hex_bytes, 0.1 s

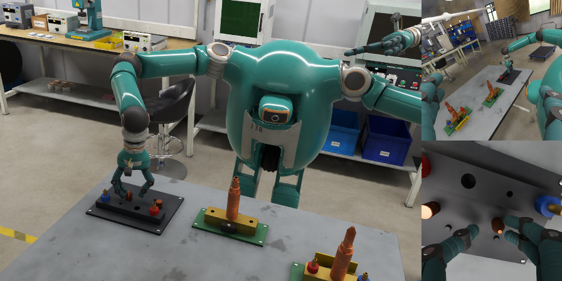R -190 642 859, -7 100 0, -100 -7 -3, 34, tips 0 -26 146, 12 25 147, -12 25 147. L 471 231 1039, -89 19 -41, -33 34 88, 126, tips 0 75 145, 12 -74 147, -12 -74 147. Base. Camera 681, 3 47 88, 100 -6 0

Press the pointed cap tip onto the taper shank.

7FF7F880D800800800BA7800800800800800800800800800800800800800800800000800800800800800800800800800800800800
